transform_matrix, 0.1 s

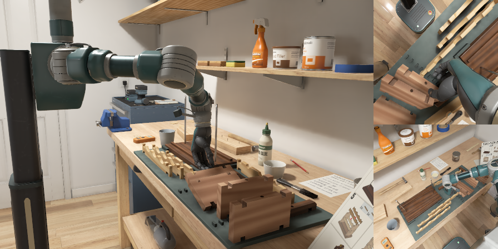R 484 -261 88, 7 -75 -65, -11 65 -76, 36, tips 15 21 125, 21 72 126, 4 72 125, -12 73 122, -27 75 109. Base. Camera -14 -1171 448, 41 89 -21, 91 -42 1
matrix: -0.991 -0.109 0.072 0.484 -0.126 0.645 -0.754 -0.261 0.036 -0.756 -0.653 0.088; gripper: 0.036; thumb: 0.015 0.021 0.125; index: 0.021 0.072 0.126; middle: 0.004 0.072 0.125; ring: -0.012 0.073 0.122; little: -0.027 0.075 0.109
base: 0.000 0.000 0.000

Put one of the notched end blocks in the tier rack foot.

matrix: -0.991 -0.115 0.073 0.484 -0.130 0.644 -0.754 -0.265 0.040 -0.756 -0.653 0.086; middle: 0.004 0.072 0.126
